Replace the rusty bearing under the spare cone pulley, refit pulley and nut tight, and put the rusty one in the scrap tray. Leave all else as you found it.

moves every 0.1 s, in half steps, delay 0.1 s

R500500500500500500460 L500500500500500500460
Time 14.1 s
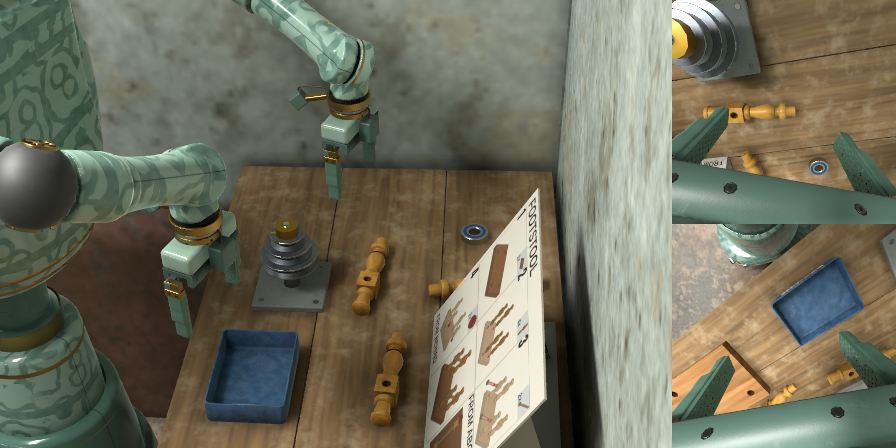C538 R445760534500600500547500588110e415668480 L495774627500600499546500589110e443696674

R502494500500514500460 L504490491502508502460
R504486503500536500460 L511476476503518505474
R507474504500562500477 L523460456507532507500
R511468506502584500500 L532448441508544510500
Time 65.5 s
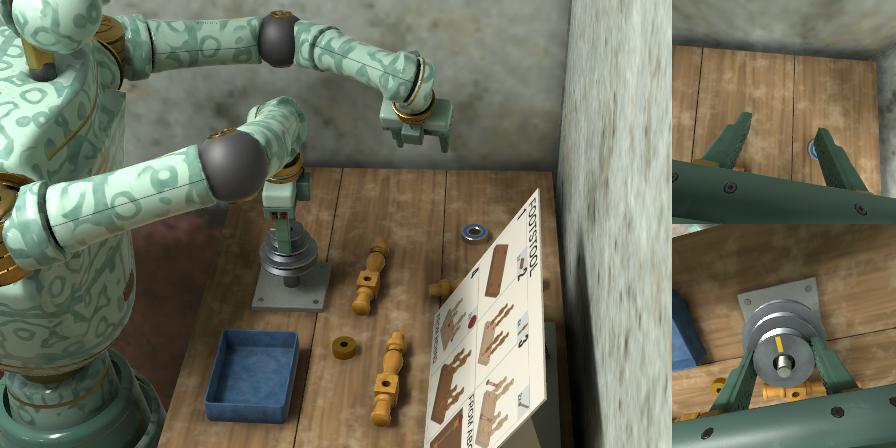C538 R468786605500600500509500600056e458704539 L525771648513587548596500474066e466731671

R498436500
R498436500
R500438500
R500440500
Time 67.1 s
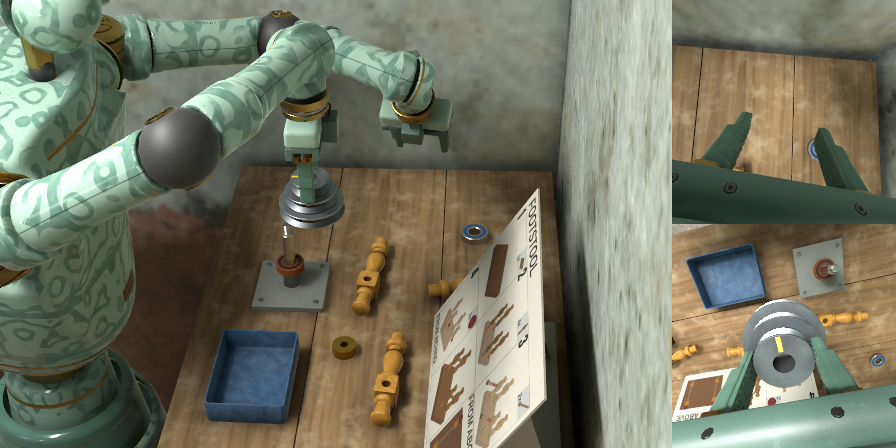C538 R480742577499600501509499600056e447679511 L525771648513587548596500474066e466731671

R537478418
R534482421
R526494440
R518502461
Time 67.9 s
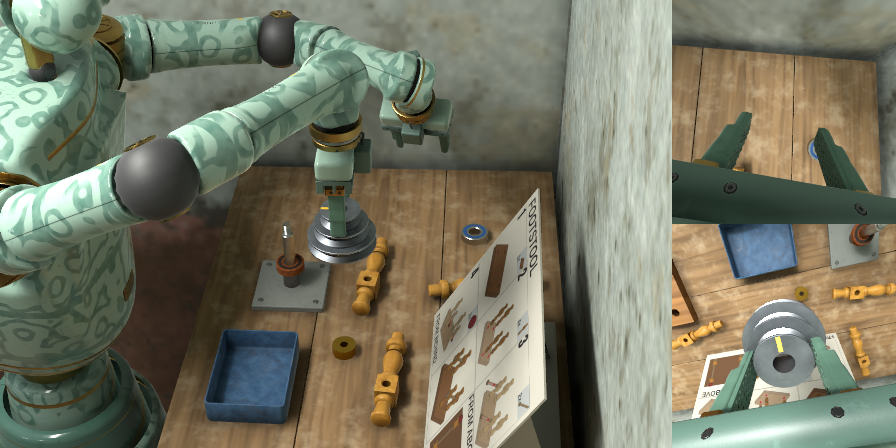C538 R491738552499600501509500600056e443680498 L525771647513587548596500474066e466731671

hold
L480494486
L459488469500498500500e500462510
L436482455500496498500e502432509
L419480445500494500500e502428502
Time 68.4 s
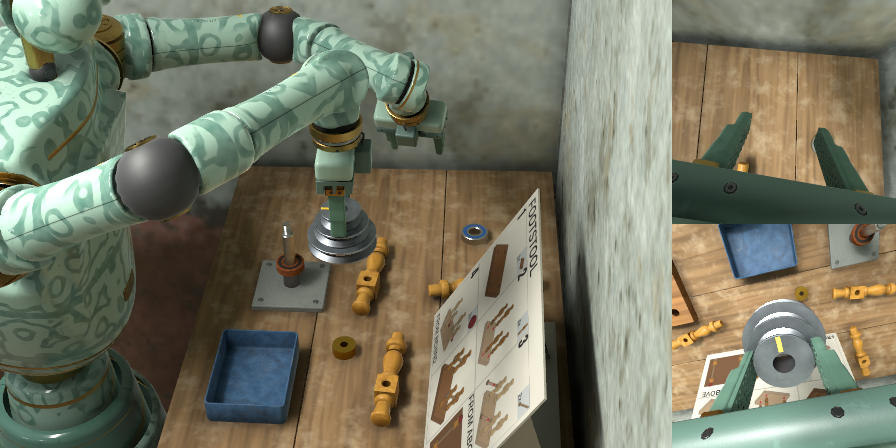C538 R491738552499600500509500600056e443680498 L523771645513587548596500474066e466727672

L412480440500494502500e504434489
L411480437500494502500e502428482
L411478437500494502500e502428472
L410478439500492502500
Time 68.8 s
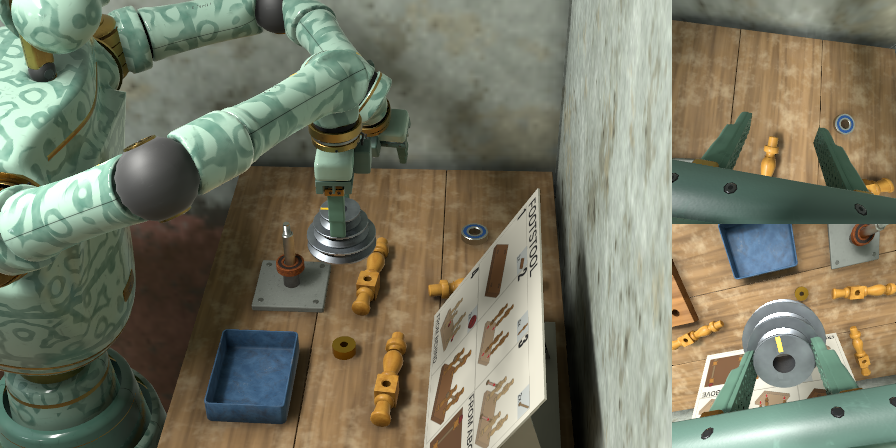C538 R491739552499600500509500600056e443680498 L505767633512586549597499477066e466713671

L409484437
L411490437500494502500
L411506437500494502500
L412522440500494502500
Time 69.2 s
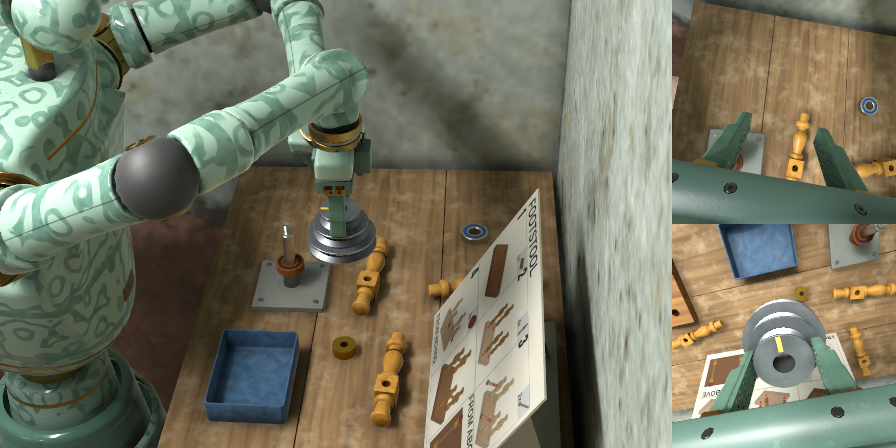C538 R491738552499600500509500600056e443680498 L487764620510586550598500481066e467701662

L423548448500494502500e513524447
L439570457
L457588471498496500500
L473590482
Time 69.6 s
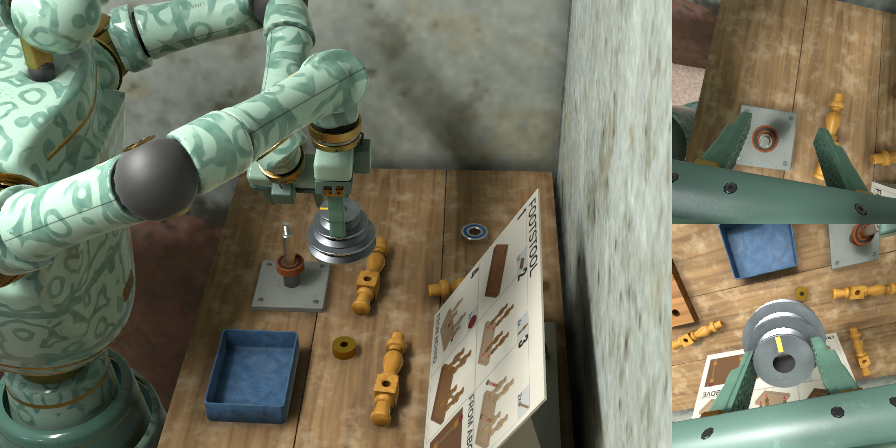C538 R491738552499600500509500600056e443680498 L471773609507586550599500485066e469705651

L485578493
L495558497
L498530500
hold
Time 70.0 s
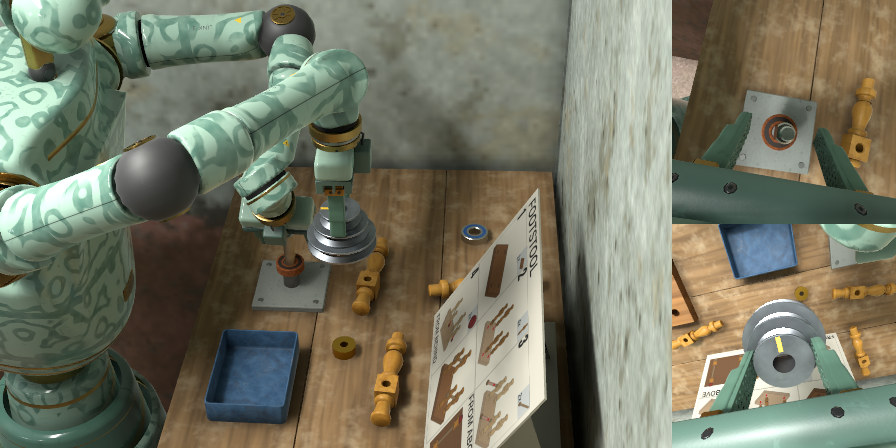C538 R491738552499600500509500600056e443680498 L468790607507586550599500486066e470717647

hold
hold
hold
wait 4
L499512504
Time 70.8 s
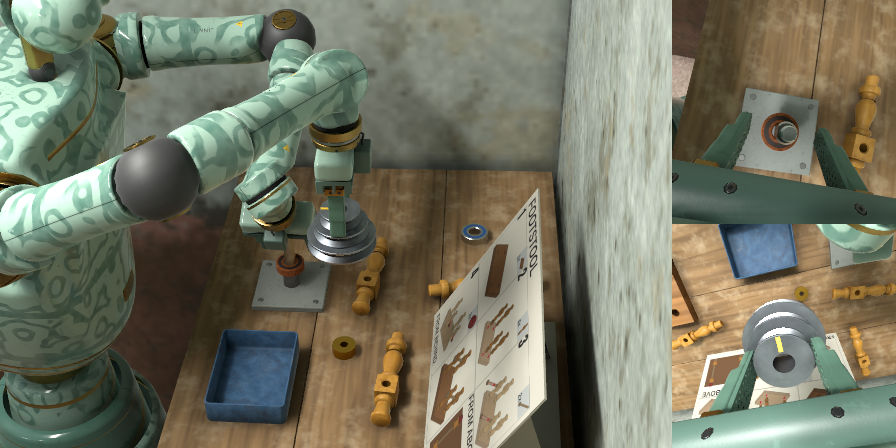C538 R491738552499600501509500600056e443680498 L468791607507587549599500486066e470718647

L499528506500500502500e500532508
L499534504
L500532502
L498528500
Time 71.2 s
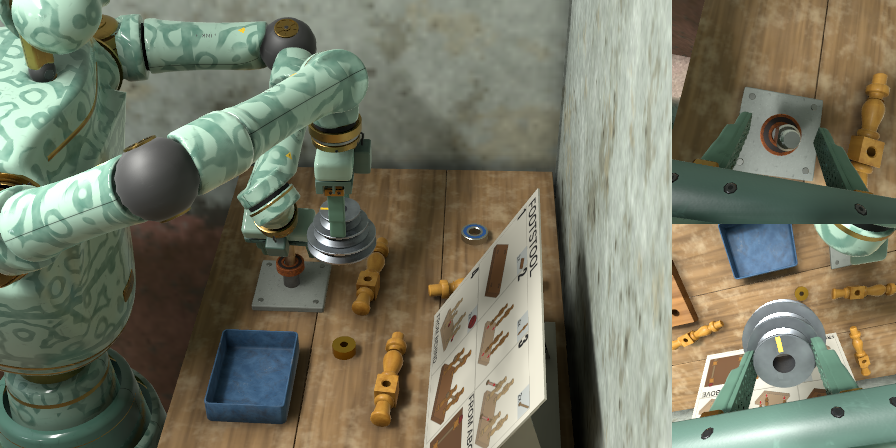C538 R491738552499600500509500600056e443680498 L468795608506587549599501486066e470722648

L496526499
L498516502
hold
L498500500
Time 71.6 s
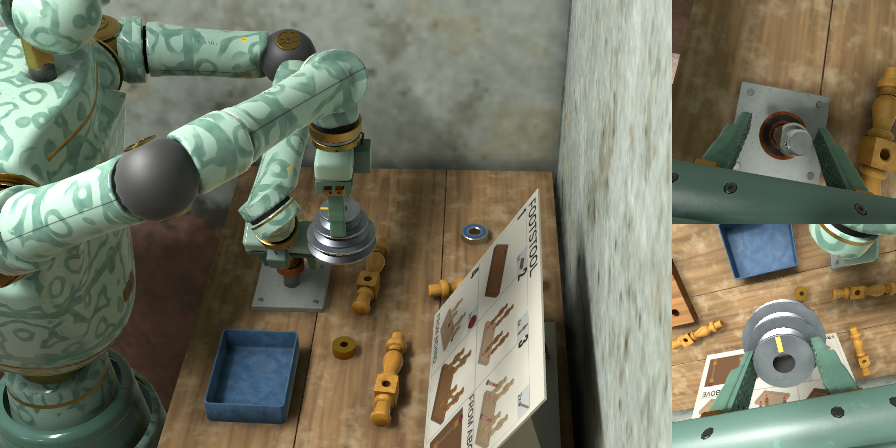C538 R491738552499600501509500600056e443680498 L468801608506587549599501486066e470727647

L498500500500500500467
hold
hold
hold
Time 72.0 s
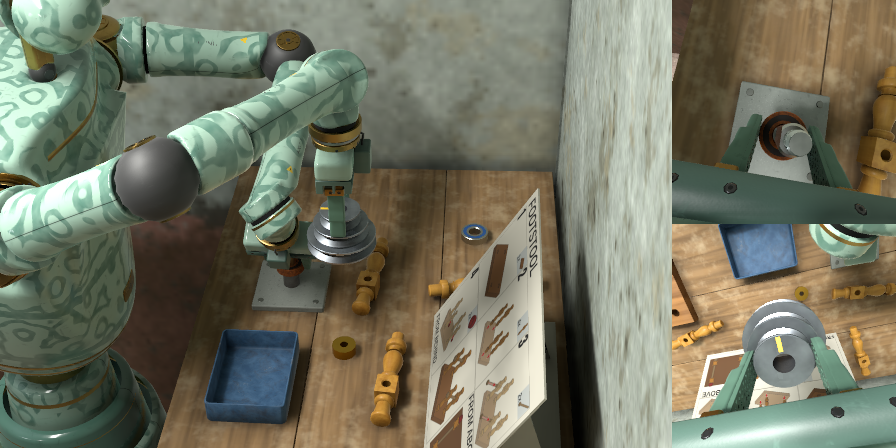C538 R491738552499600501509500600056e443680498 L468801607506587549599501486046e470727648

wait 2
L498492500500500498500
L498486500
L498480500
L498474500
L498478500
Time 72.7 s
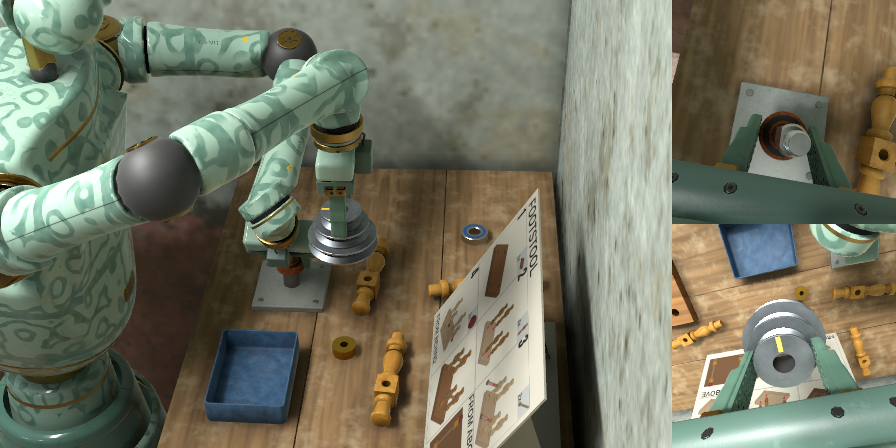C538 R492738552499600500509500600056e443680498 L468800607507587549599500486046e470725648

L500484500
L500488500
hold
hold
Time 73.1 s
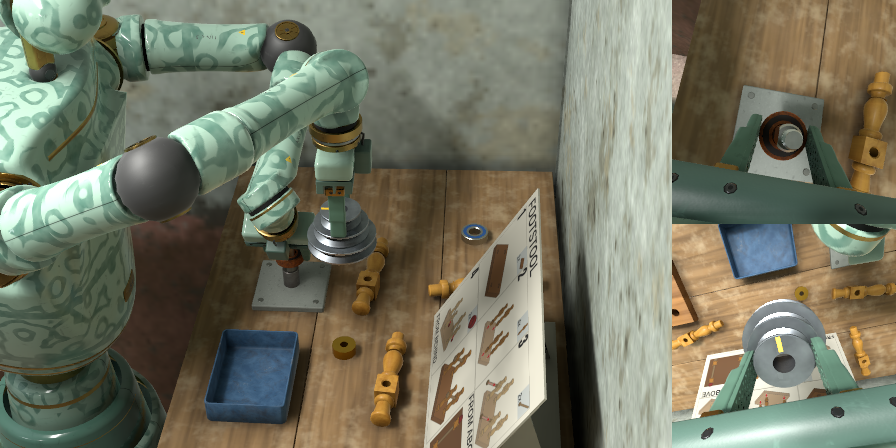C538 R491738552499600500509500600056e443680498 L468796607507587550599500486046e470722647

hold
L498476502
L498452502
L500434500e498452508
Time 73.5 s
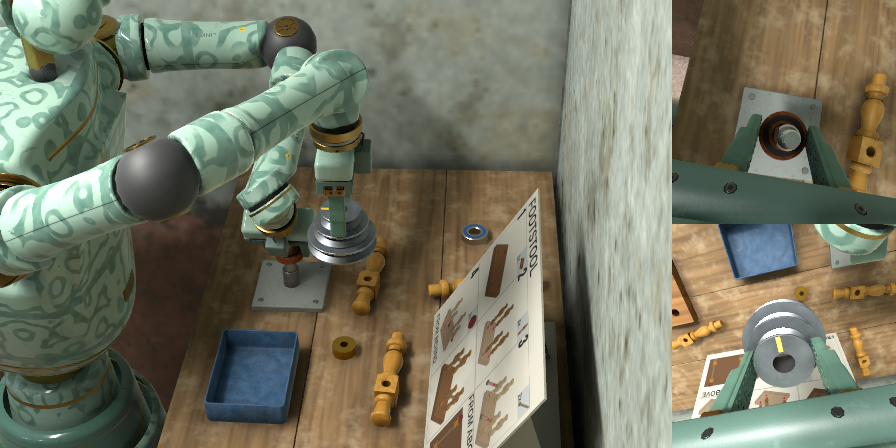C538 R491738552499600501509500600056e443680498 L468793608507587549599500486046e470721648

L500430500
L500428502
L500426502
L502414502
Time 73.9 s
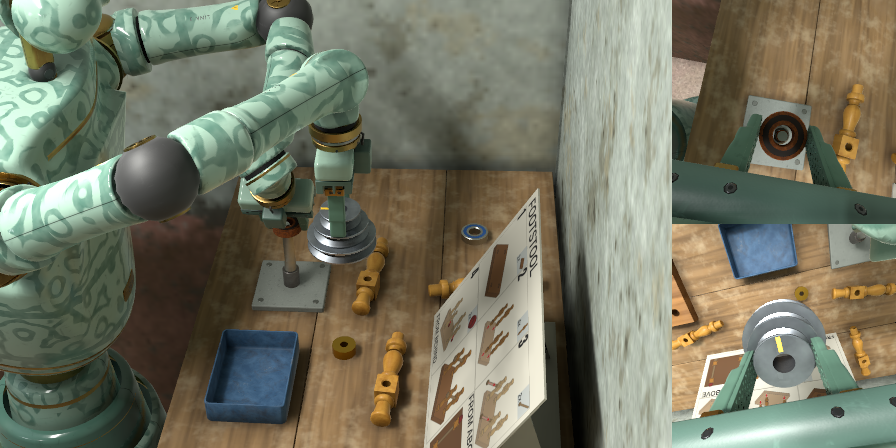C538 R491738552499600501509500600056e443680498 L468779608507587549599500486046e470710649

L505404505e483430513
L517404516500502500500
L533416527
L555452544500502500500
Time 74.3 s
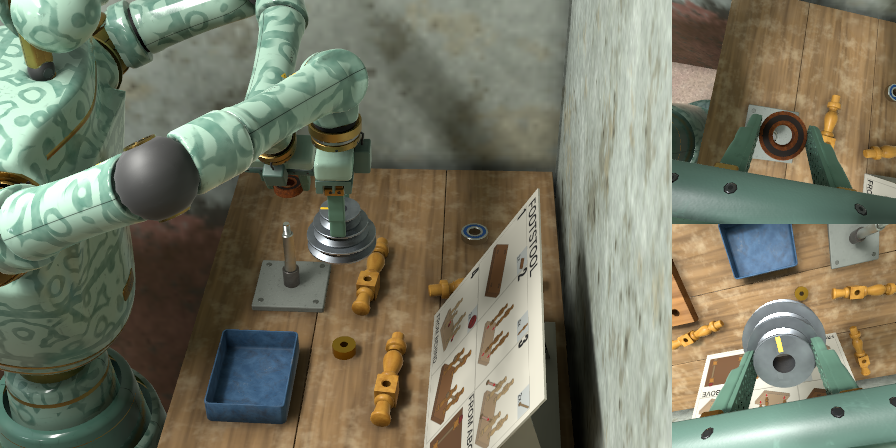C538 R491738552500600501509499600056e443679498 L471760610507587549599500485046e466696652

L571492553502504498500
L576530560502504498500
L576552560500504498500
L574566558500504498500e509584549
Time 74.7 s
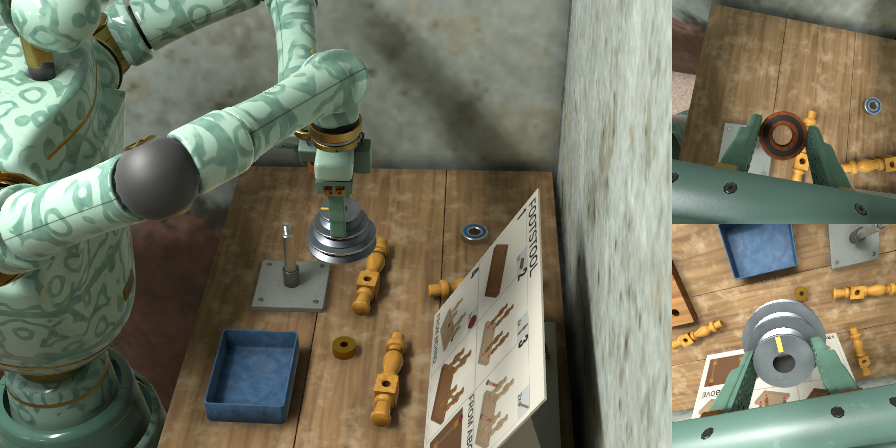C538 R491738552499600501509500600056e443680498 L485760621508587549599500483046e465696662

L573570555500504498500e506592540
L571572555500504498500
L571572555500504498500
L571572555500506498500
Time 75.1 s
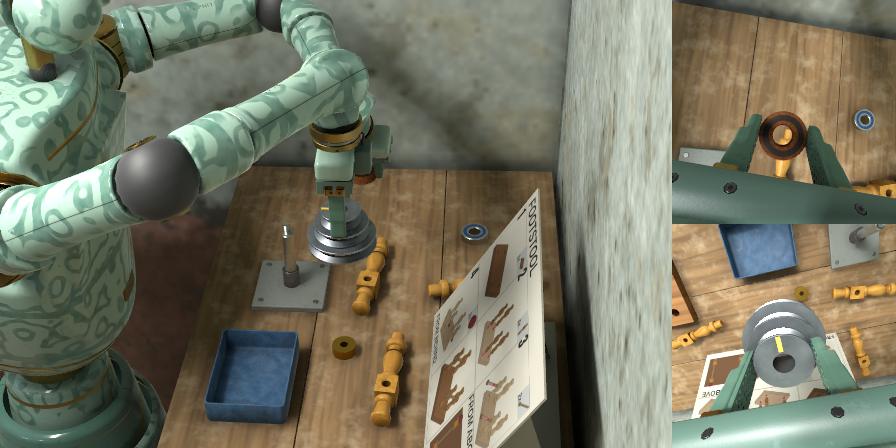C538 R491738552499600501509500600056e443680498 L499772631509587549598500481046e467714670

L571574555
L571574555500504498500
L568576556500504498500
L567578554500506498500
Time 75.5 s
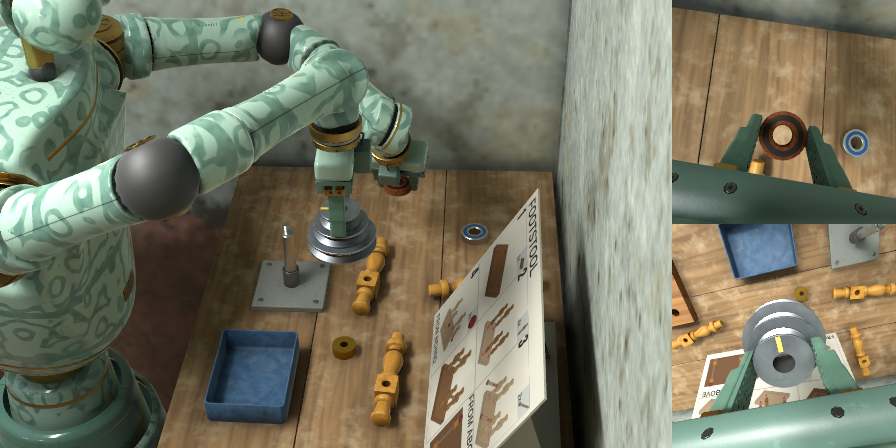C538 R491738552499600500509500600056e443680498 L516789644510587549598501478046e465730673

L564580549
L551576539
L537570528500504498500
L520556514
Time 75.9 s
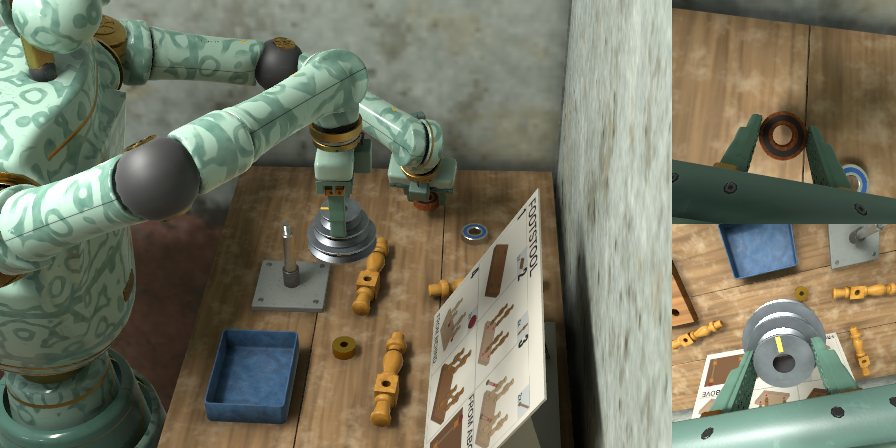C538 R491738552499600500509500600056e443680498 L528805654511587549597501476046e464742669

L507540504
L500520498
L498506498
hold
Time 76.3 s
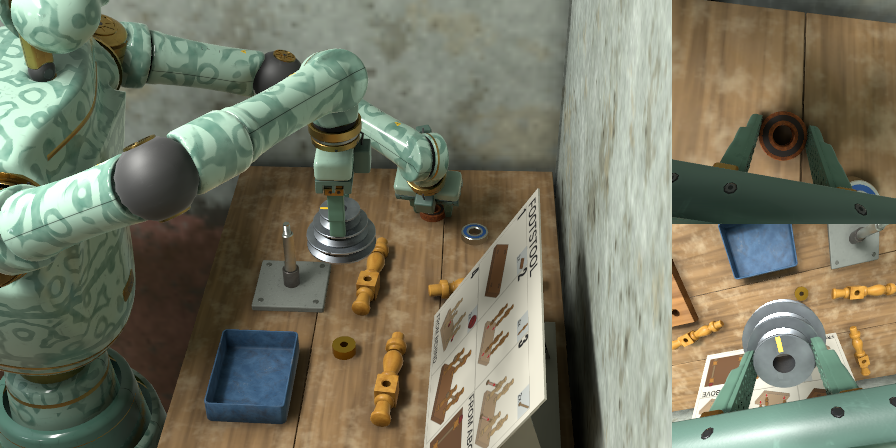C538 R491738552500600501509500600056e443680498 L530812655512586549597501475046e464746665

hold
L496504499498500498520
L496502499
L500498500
L500494498
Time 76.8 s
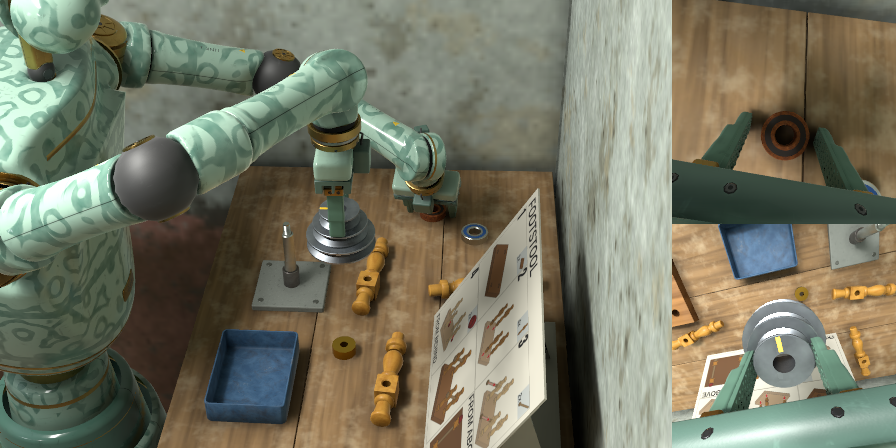C538 R491738552500600500509500600056e443680498 L530812655513586548597500475066e463746666

L500480498
L498466498500502500500
L505460495500508500500
L510462490500516500500
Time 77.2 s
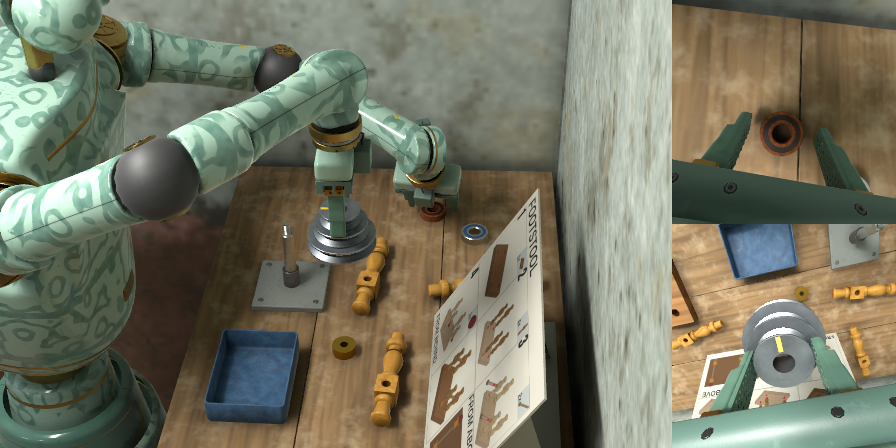C538 R491738552499600501509500600056e443680498 L530807654514587548596500473066e464744667

L518470483500526500500
L523480478500534500500
L523488476500538500500
L524492474500538500500
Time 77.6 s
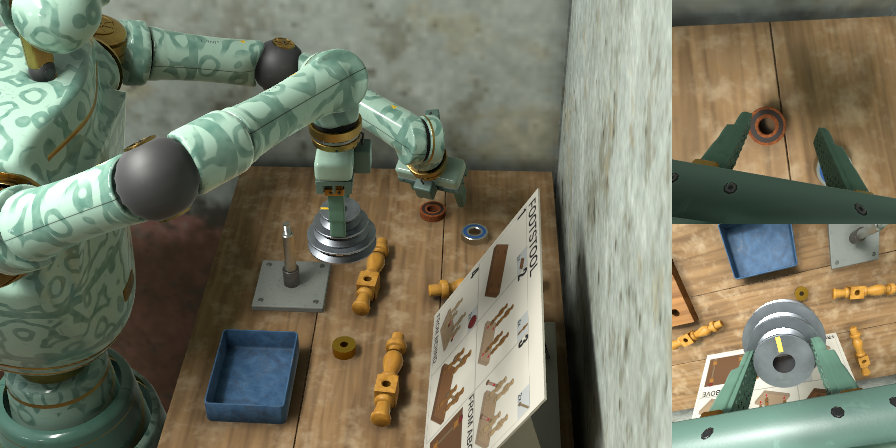C538 R491738552499600500509500600056e443680498 L535802651523587545589500455066e464742668

L524494474500536500500
L524496474498536500500
L524496474498538500500
L523496476500538498500
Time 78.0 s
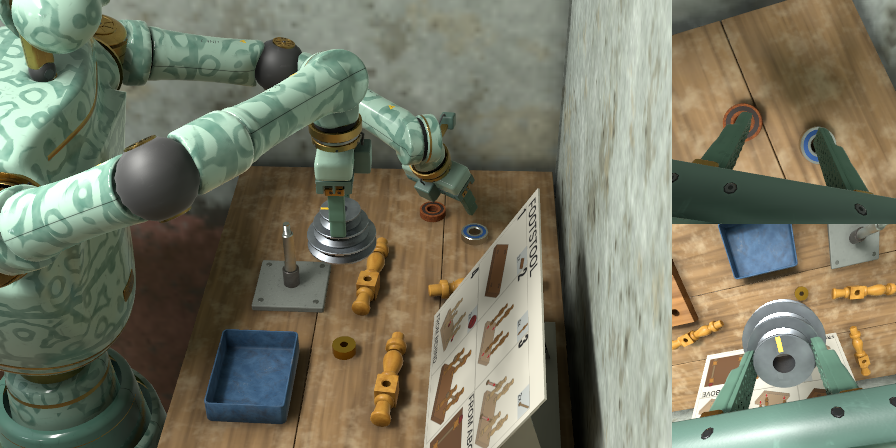C538 R491738552499600501509500600056e443680498 L540801645533587537574500433066e464742668

L523496476500536498500
L522498474500536500500e500492502
L522498474498536500500
L521496476498536500500
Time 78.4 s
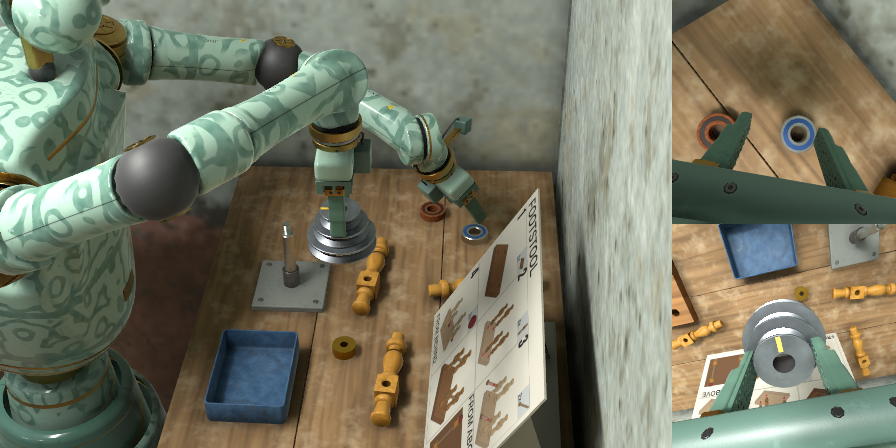C538 R491738552499600500509500600056e443680498 L544801641541586528556501417066e464741668

L516496481500530500500
L511496486500522498500
L506496491
hold
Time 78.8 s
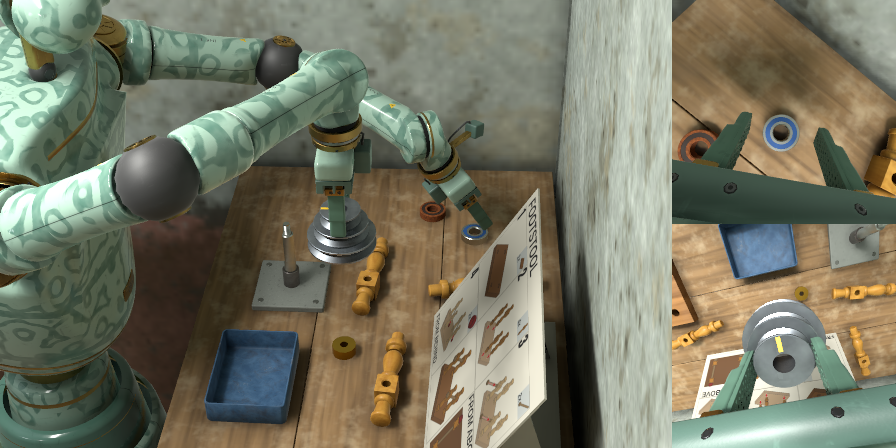C538 R491738552499600501509500600056e443680498 L548801636547586518536500407066e464741668

hold
hold
L498514502500500502500
L500530502
L500538500498500502500
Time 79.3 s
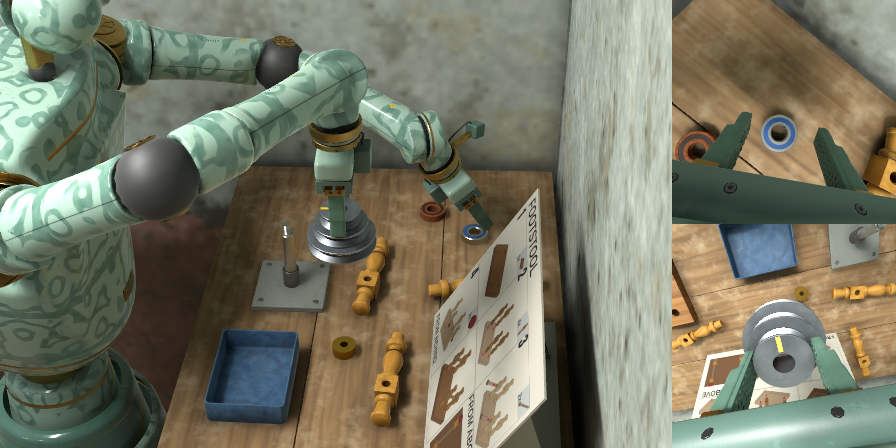C538 R491738552499600500509500600056e443680498 L549801636547587518536500407066e464741668

L498534500
L498530500
L496528499
L498516502
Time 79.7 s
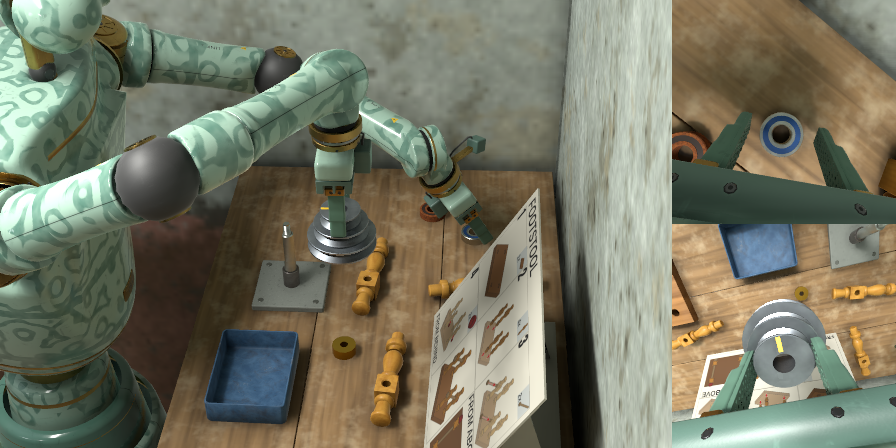C538 R491738552499600500509500600056e443680498 L549809636546587517536500407066e464745665

hold
hold
L498498500500500500467
hold
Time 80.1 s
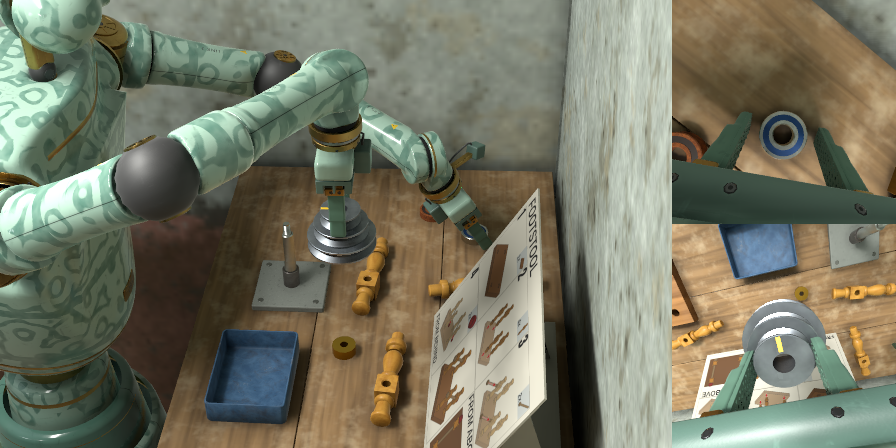C538 R491738552499600500509500600056e443680498 L549811636546587517536500407066e464746665

hold
hold
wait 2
L500490500
L496478499
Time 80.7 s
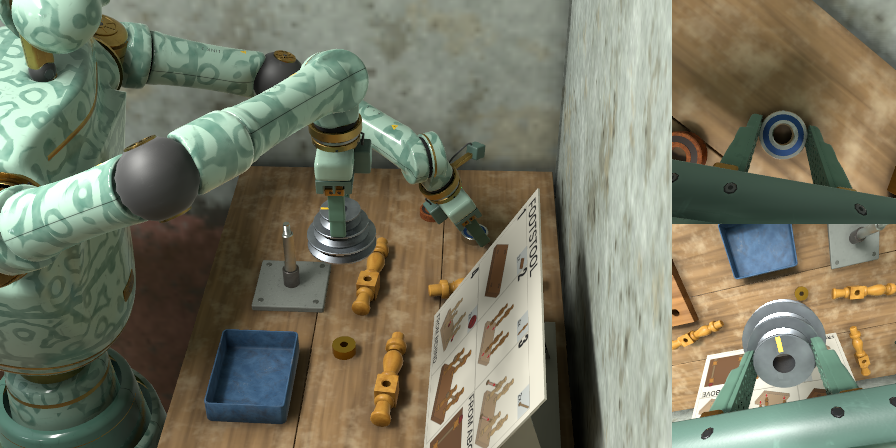C538 R491738552499600500509500600056e443680498 L549811636546587517536500407046e464746664

L477456493502492498500
L454442485502482498500
L429436476500474500500
L412438470500468502500e502472521
